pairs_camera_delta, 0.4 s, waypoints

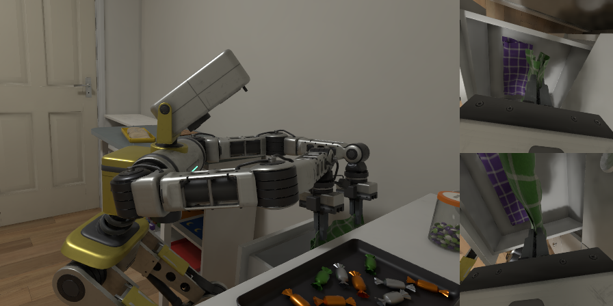R 249 224 855, 3 99 10, 64 5 -77, 3. L 393 208 974, 3 99 10, 64 5 -77, 3. Base. Camera 1142, 7 -97 -23

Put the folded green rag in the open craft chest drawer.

R: position x=-2 y=+26 z=+6 grip=+3 | L: position x=-2 y=+26 z=+6 grip=+1
